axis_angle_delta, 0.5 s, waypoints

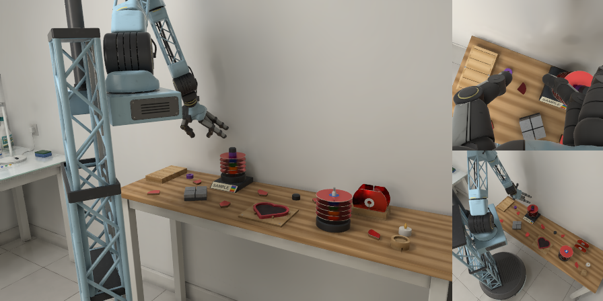R 452 449 1030, 35 35 -87, 75 -66 3, 56, tips 0 -41 176, 30 122 160, 0 38 178, -30 125 157. Camera -195 -1181 1403, 42 87 -25, 90 -44 -3

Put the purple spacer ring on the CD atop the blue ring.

position: -3.9 5.6 -10.1; rotation: -0.35 0.29 0.89 9.2; gripper: 5.6; thumb: 0.0 0.0 0.0; index: 0.0 0.4 -0.4; middle: 0.0 0.0 0.0; ring: 0.0 0.1 0.1
